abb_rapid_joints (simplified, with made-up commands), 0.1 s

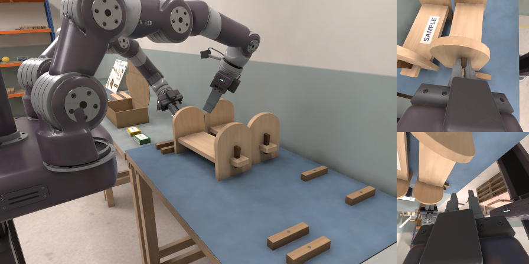R joints -11 26 56 26 -152 -84 -126, 487 3 239, -29 41 -86, -76 -65 -6, 27. L joints 30 56 25 54 -132 -74 30, 531 275 130, 12 -75 -65, -99 -1 -17, 11. Torso joints 760. Base. Camera -19 -761 476, 49 81 -33, 85 -53 -5
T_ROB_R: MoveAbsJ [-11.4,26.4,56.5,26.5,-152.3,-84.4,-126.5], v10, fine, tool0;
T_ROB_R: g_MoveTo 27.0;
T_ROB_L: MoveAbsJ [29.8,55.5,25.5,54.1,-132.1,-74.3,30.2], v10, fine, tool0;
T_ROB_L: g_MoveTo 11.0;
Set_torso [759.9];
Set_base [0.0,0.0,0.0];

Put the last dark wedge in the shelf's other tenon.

T_ROB_R: MoveAbsJ [-11.4,26.5,56.4,26.5,-152.3,-84.5,-126.5], v10, fine, tool0;
T_ROB_L: MoveAbsJ [29.4,57.4,23.8,52.7,-133.6,-75.8,33.7], v80, fine, tool0;
T_ROB_L: g_MoveTo 0.1;
Set_base [0.0,-0.1,0.0];
